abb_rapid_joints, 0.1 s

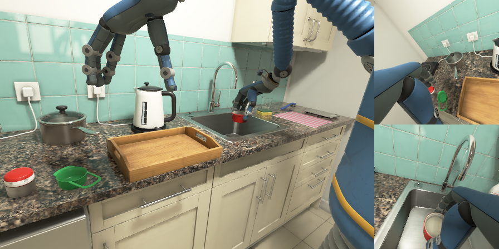R joints 131 2 -46 138 -31 45 74, 455 -612 85, 23 15 -96, 49 -87 -1, 79, tips 26 22 198, 37 127 200, 7 126 200, -22 120 194. L joints 131 14 51 87 97 52 -111, 787 46 311, 0 0 -100, -100 0 0, 154, tips 26 17 196, 37 -167 199, 7 -168 200, -22 -169 194. Torso joints 343. Camera 560 548 380, 16 -93 -32, -98 -19 7
T_ROB_R: MoveAbsJ [131.0,2.1,-46.0,138.0,-30.8,44.6,73.8], vmax, fine, tool0;
T_ROB_R: g_MoveTo 78.5;
T_ROB_R: Set_thumb [26.4,22.1,197.9];
T_ROB_R: Set_index [37.0,126.9,199.7];
T_ROB_R: Set_middle [6.5,126.1,199.9];
T_ROB_R: Set_ring [-21.8,119.5,193.8];
T_ROB_L: MoveAbsJ [131.3,14.1,51.0,87.2,97.1,52.4,-110.7], vmax, fine, tool0;
T_ROB_L: g_MoveTo 153.6;
T_ROB_L: Set_thumb [26.5,17.3,196.4];
T_ROB_L: Set_index [37.1,-167.0,198.5];
T_ROB_L: Set_middle [7.1,-167.7,199.6];
T_ROB_L: Set_ring [-22.1,-168.6,193.7];
Set_torso [343.0];

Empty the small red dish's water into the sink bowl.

T_ROB_R: MoveAbsJ [131.2,-6.1,-44.1,134.9,-32.2,29.4,76.2], vmax, fine, tool0;
T_ROB_R: g_MoveTo 63.8;
T_ROB_R: Set_thumb [28.6,54.3,192.8];
T_ROB_R: Set_index [36.1,107.0,197.5];
T_ROB_R: Set_middle [6.9,113.4,197.5];
T_ROB_R: Set_ring [-21.8,119.3,193.7];
T_ROB_L: MoveAbsJ [131.3,14.2,51.0,87.3,97.0,52.3,-110.6], vmax, fine, tool0;
Set_torso [344.2];
